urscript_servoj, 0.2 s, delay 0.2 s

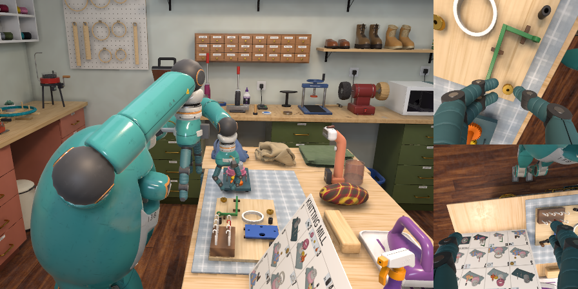R joints 119 88 -59 117 130 -112 -23, 306 -257 1218, 0 0 -100, 0 100 0, 126, tips 0 -75 146, 12 74 147, -12 74 147. L joints 94 82 -73 129 -82 84 -93, 367 236 982, 2 1 -100, -95 -32 -2, 21, tips 0 20 146, 12 -19 146, -12 -19 147. Torso joints 468. Base. Camera 435 -990 1540, -9 95 -30, 100 9 1
servoj([2.0703, 1.5388, -1.0230, 2.0446, 2.2715, -1.9566, -0.4053]) # right
rq_move(0) # right
set_thumb([0.000, -0.075, 0.146]) # right
set_index([0.012, 0.074, 0.147]) # right
set_middle([-0.012, 0.074, 0.147]) # right
servoj([1.6323, 1.4267, -1.2787, 2.2489, -1.4250, 1.4673, -1.6278]) # left
rq_move(212) # left
set_thumb([0.000, 0.020, 0.146]) # left
set_index([0.012, -0.019, 0.146]) # left
set_middle([-0.012, -0.019, 0.147]) # left
set_torso([0.468])
set_base([0.000, 0.000, 0.0000])

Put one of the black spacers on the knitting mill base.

servoj([2.0713, 1.5396, -1.0221, 2.0448, 2.2723, -1.9568, -0.4053]) # right
servoj([1.6714, 1.1171, -1.3158, 2.2434, -1.4971, 1.4644, -1.2728]) # left
set_thumb([0.000, 0.020, 0.145]) # left
